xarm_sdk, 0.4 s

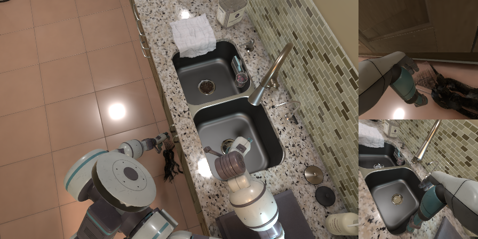R 588 -223 1098, 0 0 -100, 100 0 0, 119, tips 21 -14 152, 30 130 154, 6 130 155. L 624 284 49, 6 -16 -98, -98 -17 -3, 89, tips 21 -4 153, 30 -113 155, 6 -113 154. Camera 196 -250 2255, 28 25 -93, 67 -74 1
right.set_servo_cartesian([587.9, -222.9, 1097.6, 179.9, 0.0, 90.0])
right.set_gripper_position(850)
right.move_thumb(21.3, -13.6, 151.9)
right.move_index(30.0, 129.6, 153.6)
right.move_middle(5.7, 130.3, 154.5)
left.set_servo_cartesian([624.0, 283.6, 48.8, -178.1, -9.8, -80.4])
left.set_gripper_position(633)
left.move_thumb(21.3, -4.0, 153.3)
left.move_index(29.7, -112.9, 155.0)
left.move_middle(5.9, -113.2, 154.4)

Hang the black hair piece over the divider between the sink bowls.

right.set_servo_cartesian([587.8, -222.7, 1097.6, 180.0, 0.0, 90.0])
left.set_servo_cartesian([624.4, 284.0, 44.3, -178.0, -9.7, -80.3])
left.set_gripper_position(638)
left.move_thumb(21.3, -3.2, 153.2)
left.move_index(29.7, -112.7, 155.0)
left.move_middle(5.9, -112.9, 154.4)
